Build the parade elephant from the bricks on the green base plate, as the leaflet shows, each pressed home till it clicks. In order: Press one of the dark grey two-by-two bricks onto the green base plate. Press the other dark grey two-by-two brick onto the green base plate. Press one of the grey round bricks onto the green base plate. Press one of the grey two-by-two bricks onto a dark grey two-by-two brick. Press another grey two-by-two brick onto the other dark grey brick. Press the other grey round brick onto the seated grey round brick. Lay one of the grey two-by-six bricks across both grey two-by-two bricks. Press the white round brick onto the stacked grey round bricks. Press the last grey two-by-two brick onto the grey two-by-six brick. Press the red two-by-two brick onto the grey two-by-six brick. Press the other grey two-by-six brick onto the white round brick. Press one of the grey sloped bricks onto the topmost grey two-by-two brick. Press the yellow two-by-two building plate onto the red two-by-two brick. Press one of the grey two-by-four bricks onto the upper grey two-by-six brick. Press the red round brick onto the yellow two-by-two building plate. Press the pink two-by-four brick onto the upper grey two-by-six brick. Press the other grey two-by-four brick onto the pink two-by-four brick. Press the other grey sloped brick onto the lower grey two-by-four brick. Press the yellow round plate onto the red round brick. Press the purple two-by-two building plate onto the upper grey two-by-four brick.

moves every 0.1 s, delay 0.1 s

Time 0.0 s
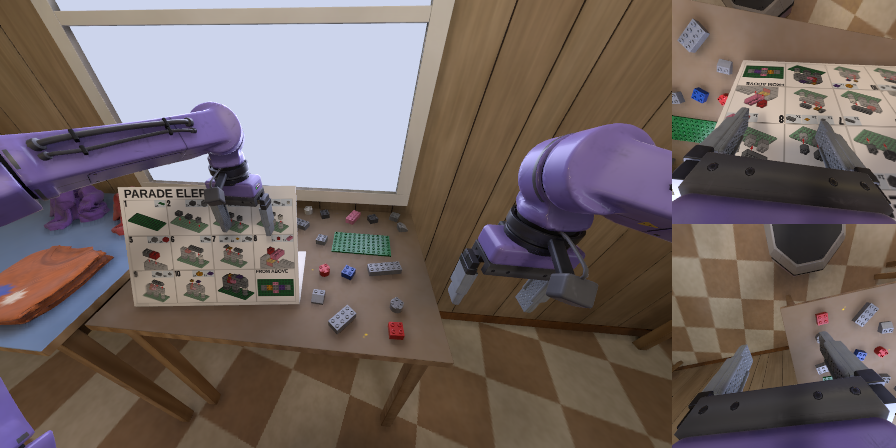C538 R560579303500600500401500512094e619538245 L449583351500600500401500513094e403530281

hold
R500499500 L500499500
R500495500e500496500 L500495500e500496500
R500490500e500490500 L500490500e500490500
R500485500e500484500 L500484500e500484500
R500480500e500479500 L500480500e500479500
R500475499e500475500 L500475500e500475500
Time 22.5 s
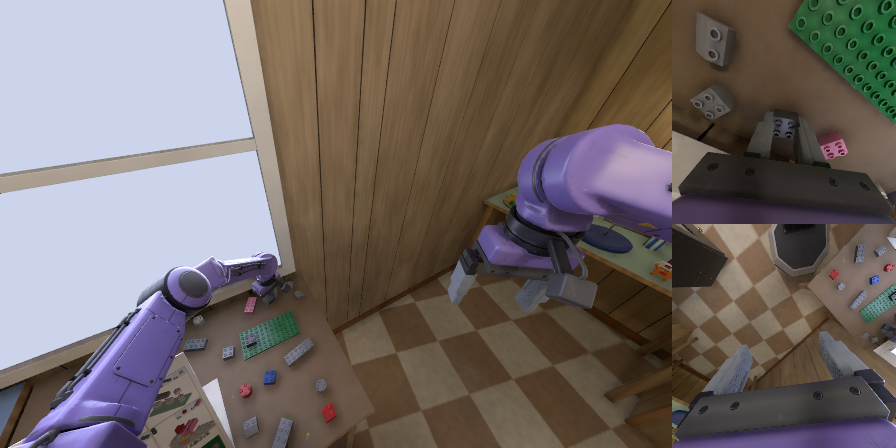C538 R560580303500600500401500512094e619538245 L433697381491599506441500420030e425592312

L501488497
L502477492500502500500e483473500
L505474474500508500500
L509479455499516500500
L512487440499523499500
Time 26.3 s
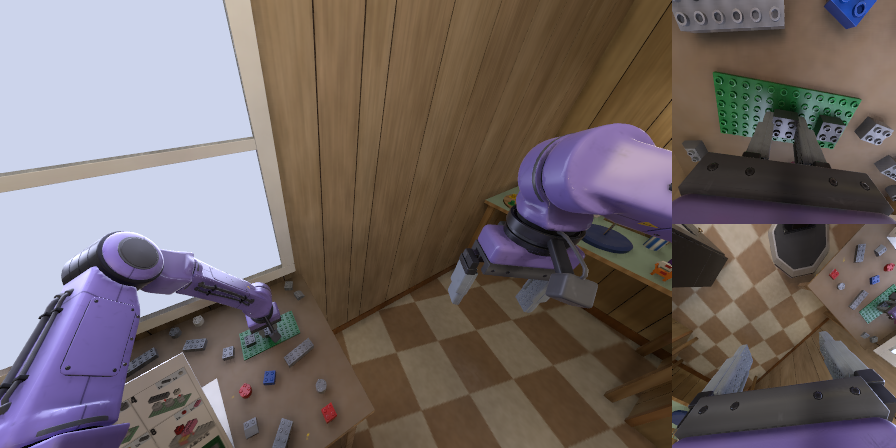C538 R560580303500600500401500512094e619538244 L442693346495599509412500453030e414567309

hold
hold
hold
L499501501
L499502501
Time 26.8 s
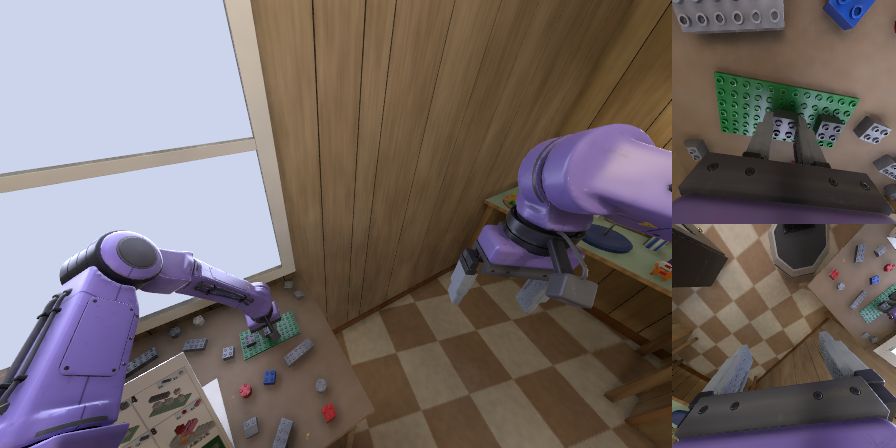C538 R560580303500600500401500512094e619538244 L441693346495599509412500453030e414567309

L499503501e498504500
L499503501e498504500
L499504501e499503500
L500504500e501504501
L500505500e502503501
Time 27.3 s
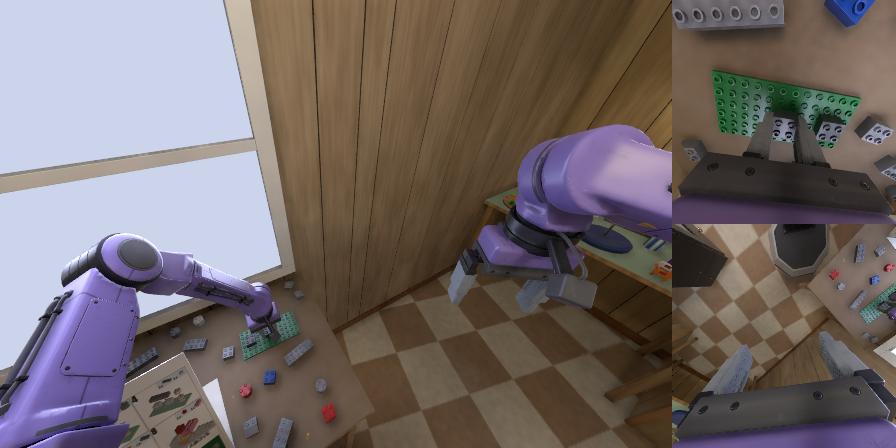C538 R560580303500600500401500512094e619538245 L441694347495599509412500453030e414569309

L500506499e501505501
L500508499500500500500
L500509499
L500511499
L500513499
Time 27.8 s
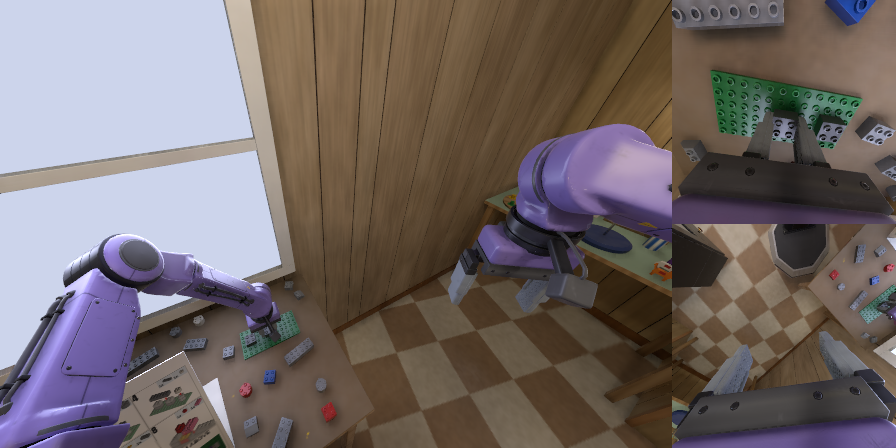C538 R560580303500600500401500512094e619538245 L441694348495599509412500453030e414569310

hold
hold
hold
L500507499
L500501499
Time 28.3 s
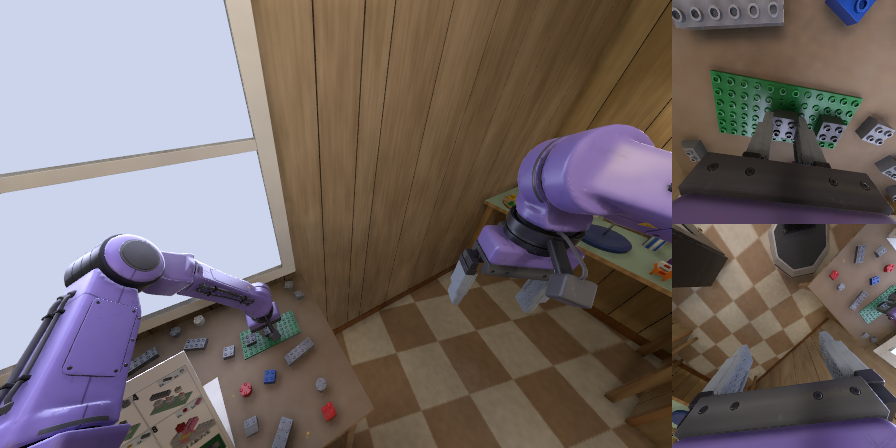C537 R560580303500600500401500512094e619538246 L441694348495599510412500453030e414569310

L500498499
L500495499
hold
hold
L500498500
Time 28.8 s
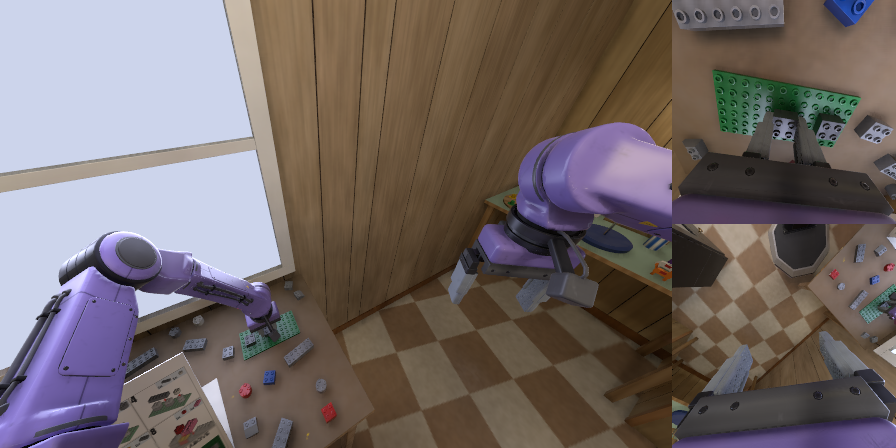C538 R560579303500600500401500512094e619538245 L441693347495599509412500453030e414567309

hold
hold
hold
L501502500
L501504500
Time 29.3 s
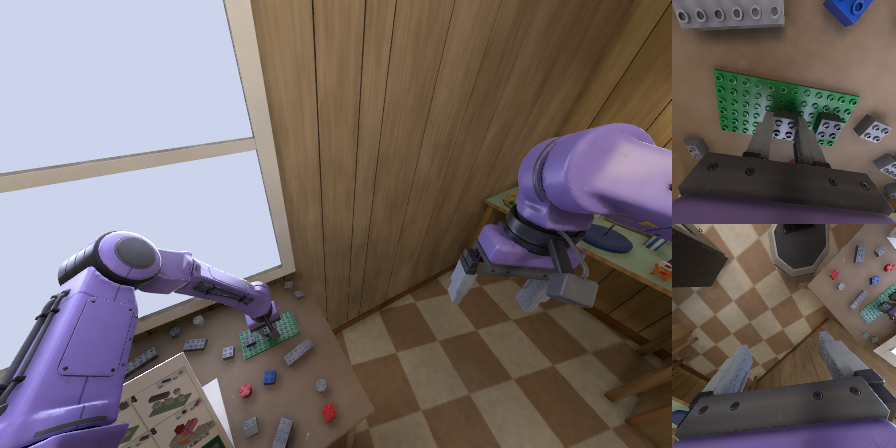C538 R560579303500600500401500512094e619538245 L441693347495599509412500453030e414567309

L501505500
L500505500
L500505500
L500505500
L500507500
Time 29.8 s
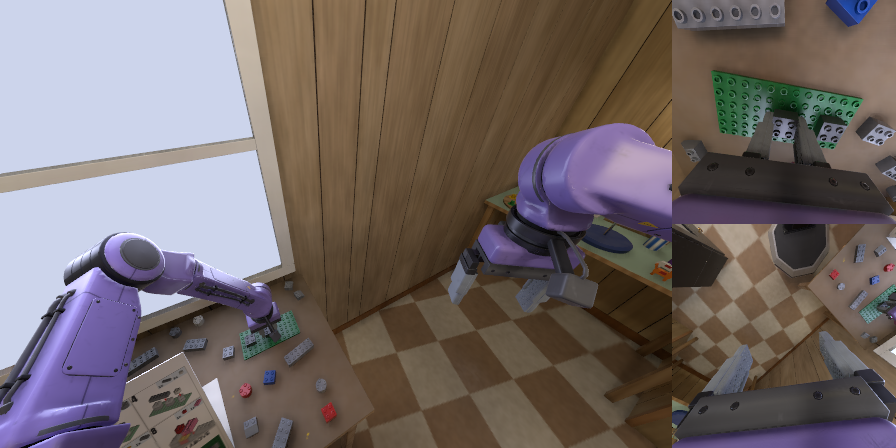C538 R560579303500600500401500512094e619538245 L441694347495599509412500453030e414568309

L500509500
L500511500
L500512500
hold
hold
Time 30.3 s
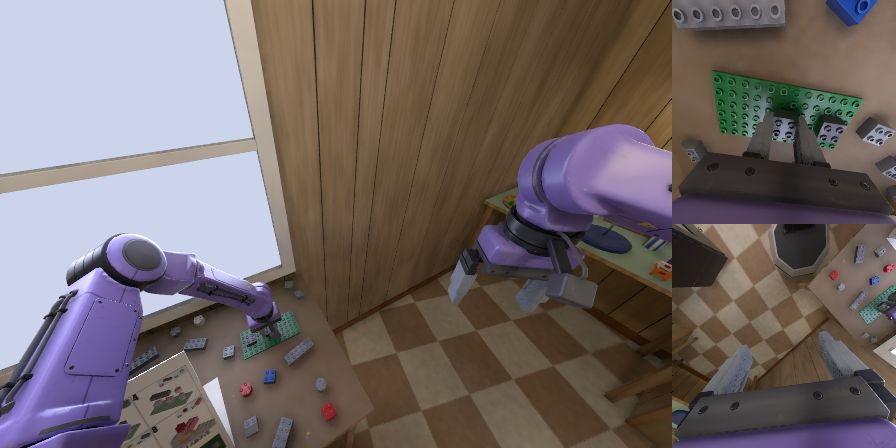C537 R560580303500600500401500512094e619538246 L441694348495599509412500453030e414569310

hold
L500507500e498505500
L500501500
L500498500
L500495500
hold
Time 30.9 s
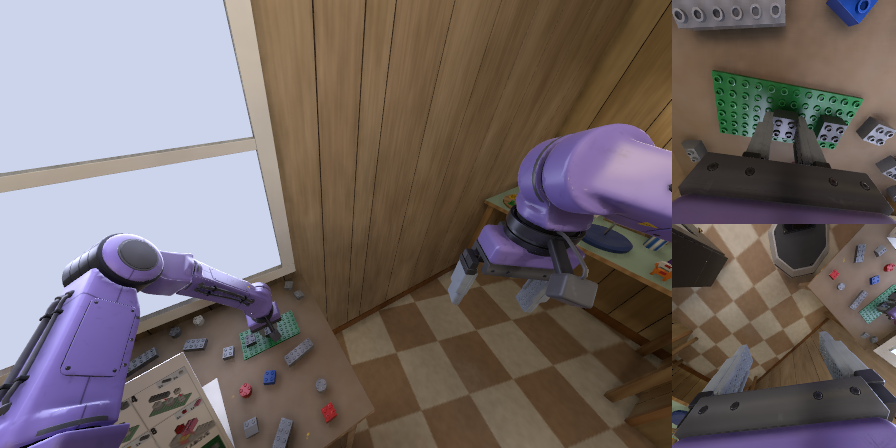C538 R560580303500600500401500512094e619538244 L441694347495599509412500453030e414568308

L500495499
hold
hold
hold
L499502500
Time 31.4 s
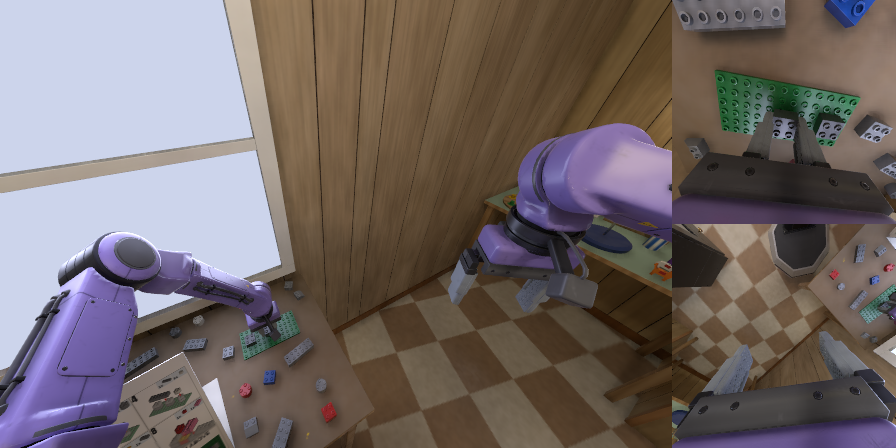C538 R560580303500600500401500512094e619538245 L441693347495599509412500453030e413568308

L499504499
L500505499
L500505499
L500504500
hold
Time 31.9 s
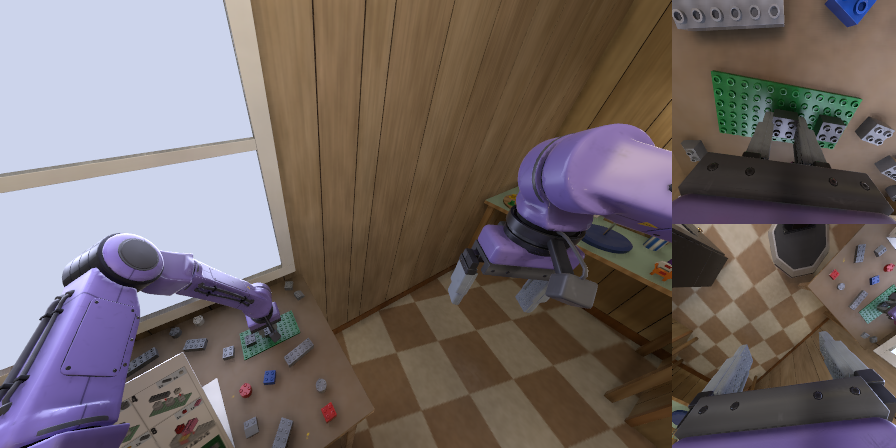C538 R560580303500600500401500512094e619538245 L441694347495599509412500453030e414569309

hold
hold
hold
hold
L500502500
hold
L500503500
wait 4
L500503500
L500504499
L499503499
L499503500
L499503501
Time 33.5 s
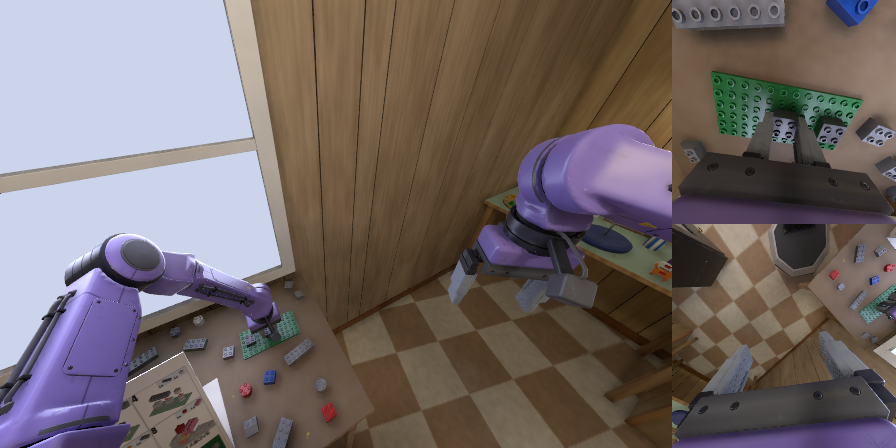C538 R560580303500600500401500512094e619538245 L441695347495599510412500453030e414569309

hold
hold
hold
L500503502
L501503502
L501503501
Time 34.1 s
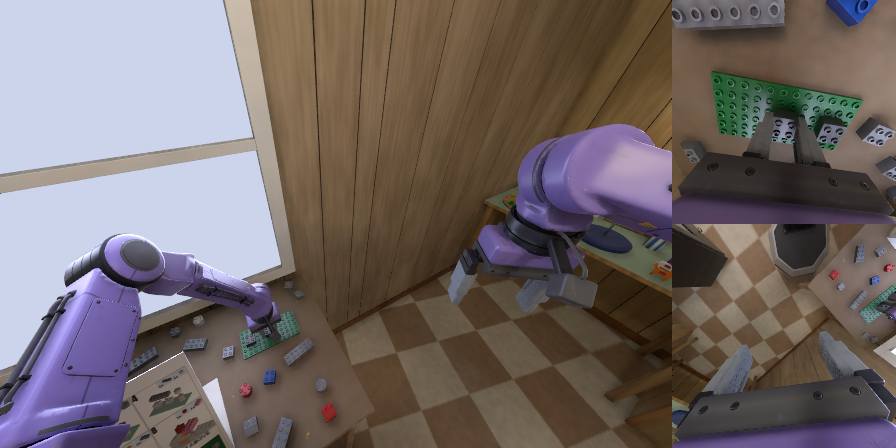C538 R560580303500600500401500512094e619538245 L441695348495599509412500453030e414569309

L501504499
hold
R500500501 L501503498
L501503497
hold
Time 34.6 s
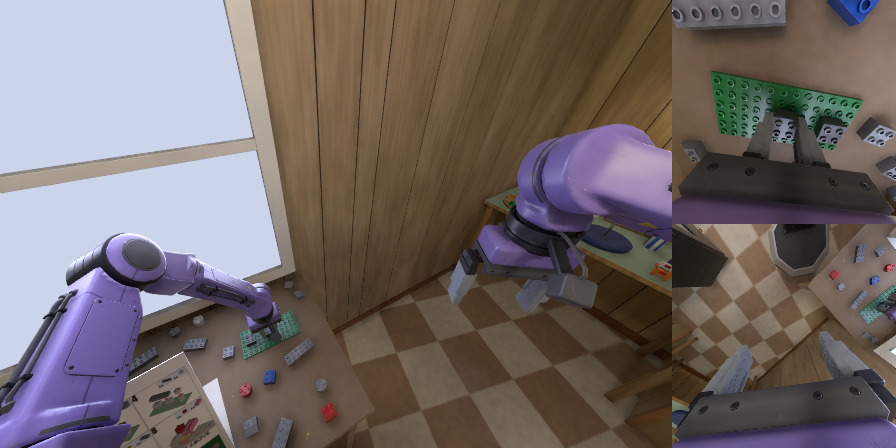C538 R560580303500600500401500512094e619538245 L441695347495599510412500453030e415569309

L499504496
hold
L498503497
L497503498
L496503499
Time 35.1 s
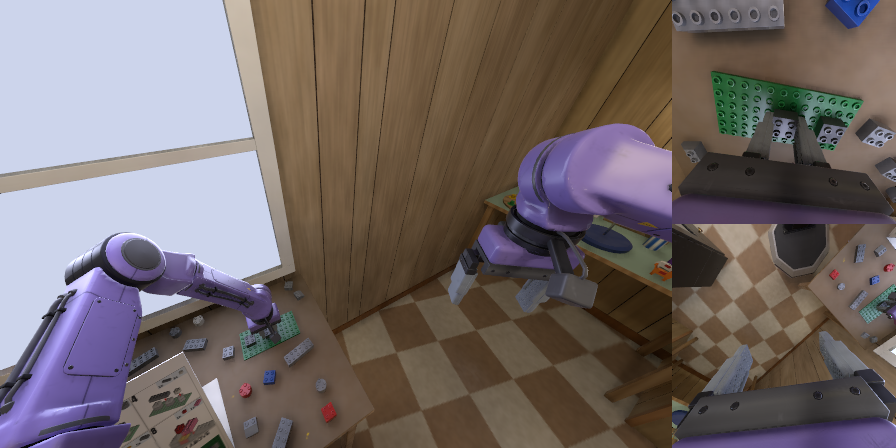C538 R560580303500600500401500512094e619538245 L441695347495599510412500453030e414568309

L496503500
L497503502
L497503503
L498503503
L499503503
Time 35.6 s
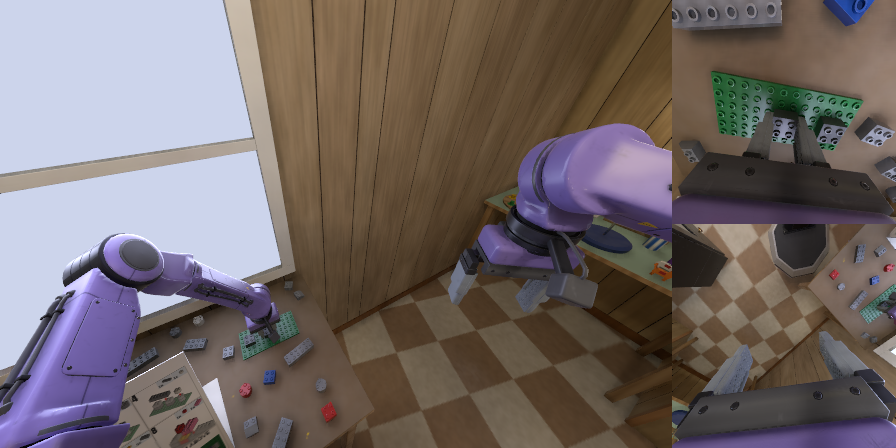C538 R560580303500600500401500512094e619538245 L440695347495599509412500453030e414569309

L501503503
L502503503
L503503502
L503503501
L503503501
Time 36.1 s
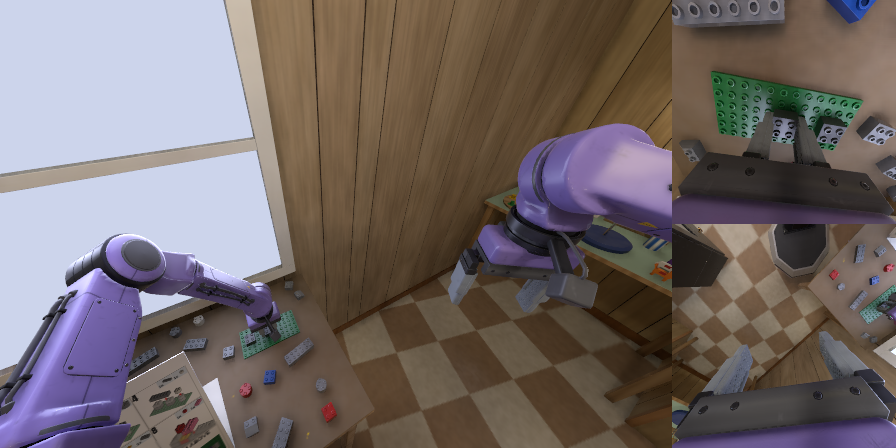C538 R560580303500600500401500512094e619538245 L441695348495599509412500453030e415569310

L503503500
L503504498
hold
L502503497
L501503496
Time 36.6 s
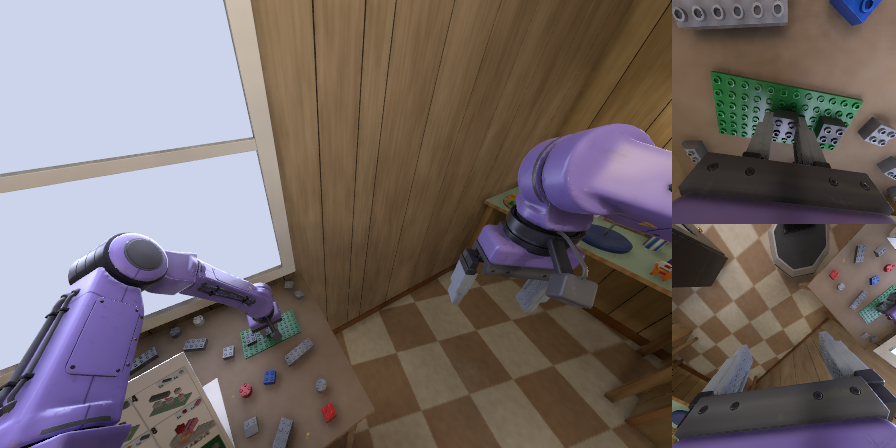C538 R560580303500600500401500512094e619538245 L442695348495599510412500453030e415569310

L500504495
L499504496
L498503496
L496503496
L496503497
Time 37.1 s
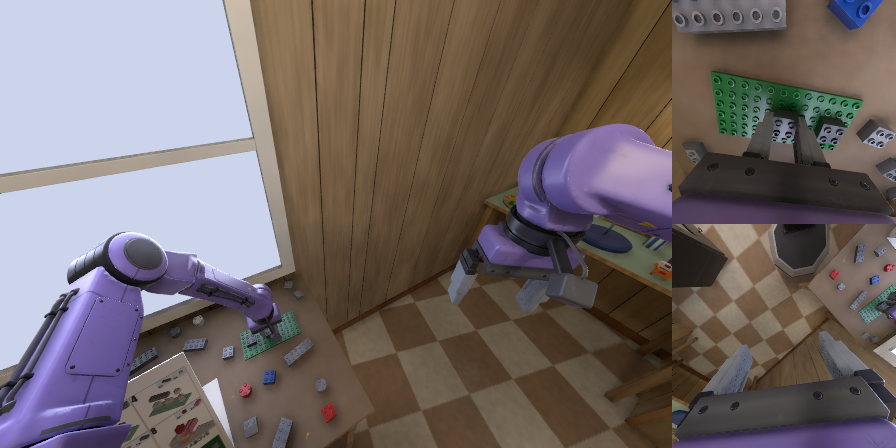C538 R560580303500600500401500512094e619538245 L441695347495599510412500453030e415568310

L496503499
L496503501
L496503502
L497503503
L498503503
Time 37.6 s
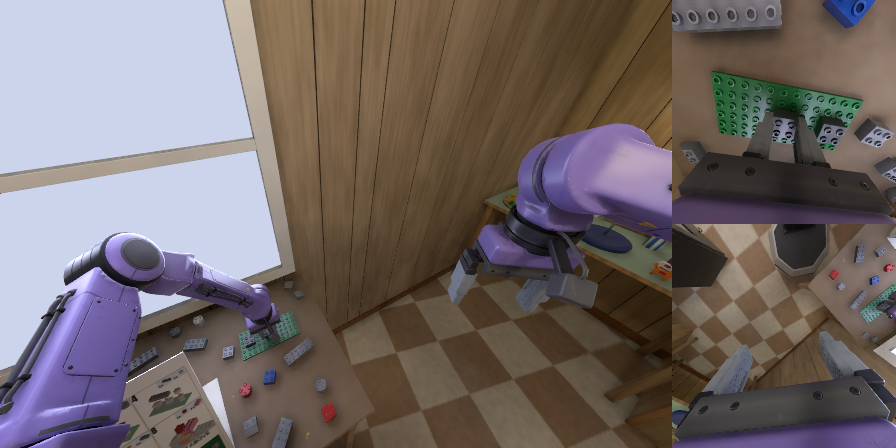C538 R560580303500600500401500512094e619538245 L440695347495599509412500453030e414568309

L500503504
L501503503
L502503501
hold
L502503501500501500500
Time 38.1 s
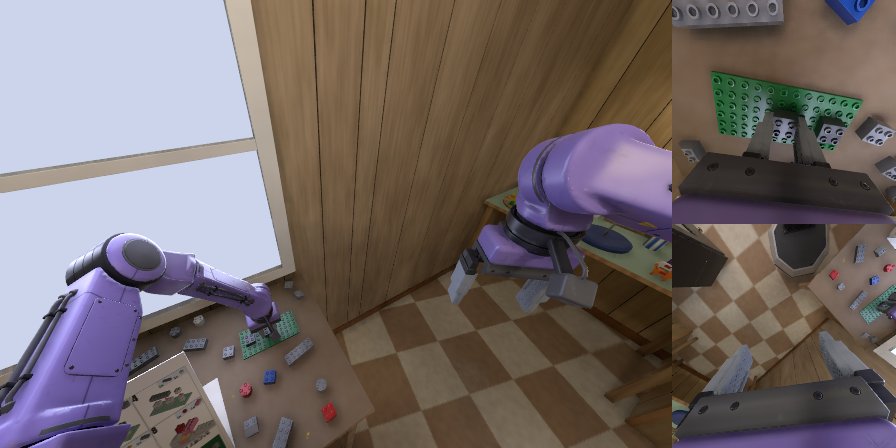C538 R560580303500600500401500512094e619538245 L441695347495599509412500453030e415569310

L502503501500502500500
L503503500500501500500
L502503499500498499500
L502503499500497499500
L501503499500498499500
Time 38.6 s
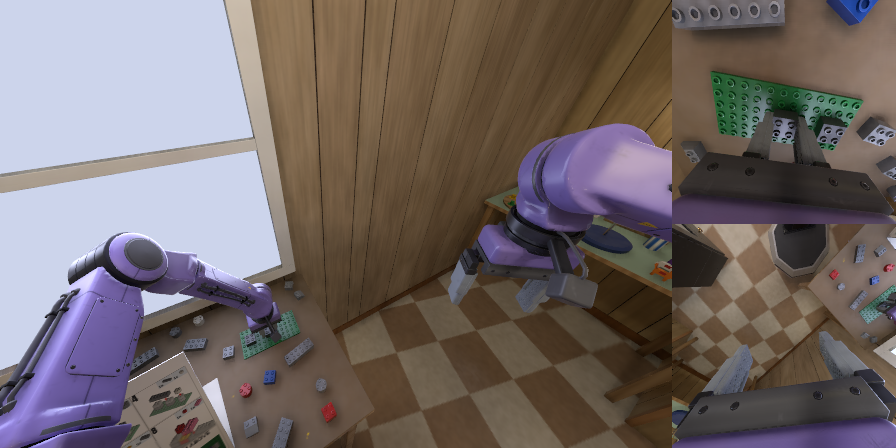C538 R560580303500600500401500512094e619538245 L441695347495599510412500452030e415568310

L500503499500501500500
L500503499500503500500
L499503499
hold
L499504498499499500500
